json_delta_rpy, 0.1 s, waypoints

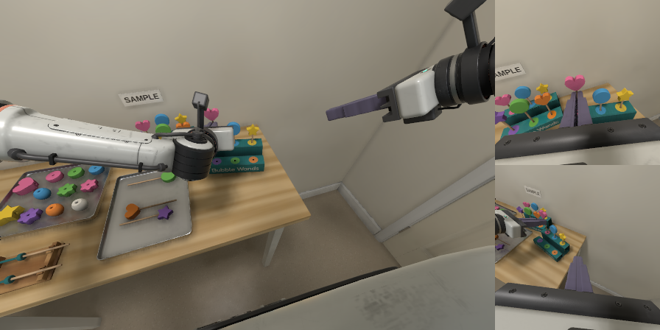R 429 -293 239, 71 28 -65, 37 -93 0, 0. L 589 -27 141, 90 -17 -41, -19 -98 0, 3. Base. Camera 146 -20 445, 65 -17 -74, -25 -97 0

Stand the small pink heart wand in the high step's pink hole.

{"right": {"position": {"x": -0.1, "y": 0.2, "z": -0.1}}, "left": {"position": {"x": 0.0, "y": 0.3, "z": -38.2}, "rotation": {"roll": -0.1, "pitch": -0.5, "yaw": 0.0}, "grip": 0.00}}
